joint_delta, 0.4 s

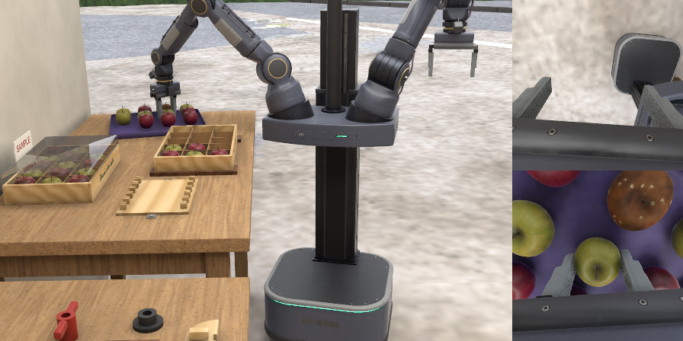R joints 60 26 -45 96 28 48 6, 33 -637 35, 0 0 -100, -86 51 0, 52. L joints -17 -20 -31 110 -30 84 -11, 252 400 251, 0 0 -100, 0 -100 0, 110. Torso joints 522. Base. Camera 2260 348 578, -91 -26 -31, -27 96 -3

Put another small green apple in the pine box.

R470460475494461536529495
